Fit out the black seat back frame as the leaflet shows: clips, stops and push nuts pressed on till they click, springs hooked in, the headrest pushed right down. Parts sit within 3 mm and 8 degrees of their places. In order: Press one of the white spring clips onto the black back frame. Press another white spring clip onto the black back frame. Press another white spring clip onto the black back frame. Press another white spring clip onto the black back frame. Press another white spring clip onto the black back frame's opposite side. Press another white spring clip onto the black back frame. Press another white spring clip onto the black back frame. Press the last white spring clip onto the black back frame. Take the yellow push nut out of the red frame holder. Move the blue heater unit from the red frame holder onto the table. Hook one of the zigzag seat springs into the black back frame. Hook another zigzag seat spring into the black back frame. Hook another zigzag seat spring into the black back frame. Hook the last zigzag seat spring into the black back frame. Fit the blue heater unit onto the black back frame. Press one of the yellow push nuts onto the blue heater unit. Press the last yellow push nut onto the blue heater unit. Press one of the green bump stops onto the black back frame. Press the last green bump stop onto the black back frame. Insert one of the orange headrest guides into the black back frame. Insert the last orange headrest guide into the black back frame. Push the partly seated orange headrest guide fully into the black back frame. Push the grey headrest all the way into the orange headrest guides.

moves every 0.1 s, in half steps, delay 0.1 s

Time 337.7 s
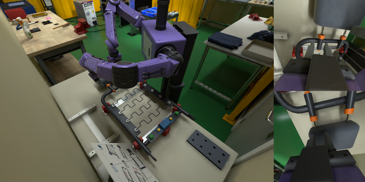C547 R454653449501600498425500433033e455560525 L442651409518596523572471563033e489576339

R370510583482500484500 L579444364485500510500e630486415
R373526579482500484500 L581450362485500510500e637502422
R388546566484502484500 L583456362483500510500e644520429
R408562550487502487500 L585458362483500510500
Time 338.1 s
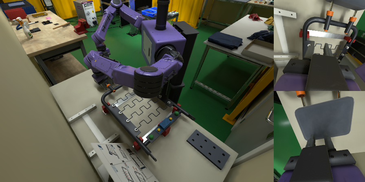C547 R433653462511599487425500433033e457571543 L454641388511598516573482566033e510573324

R443564526491502491500 L587460363483500510500
R473556507494500495500 L587462365483500508500
R494536495 L584468372485500508500
L577472384485500506500
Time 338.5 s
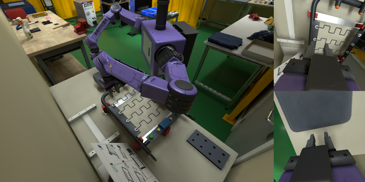C547 R421662469518596481425501434033e455580545 L468634366504600507574492567033e536582315

L560478408489500505500
R500502500 L543484434
L524492462494500499500
hold
